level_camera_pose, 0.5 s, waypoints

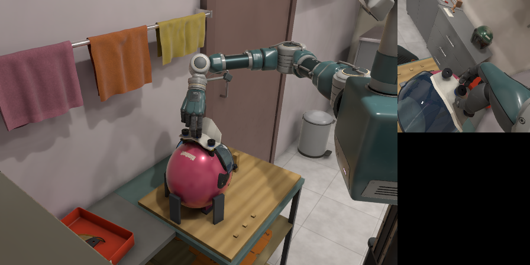R -2 542 958, -1 100 0, -16 0 -99, 32, tips 15 23 124, 24 70 125, 6 71 125, -10 40 66, -21 39 59. Base. Camera 1639, 0 50 87, 100 0 0
R499635490499600500484500401032t500500500i500500500m500500500r500500500l500500500 B500500500

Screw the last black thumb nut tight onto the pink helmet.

R499635490499600500582501442032i500499500
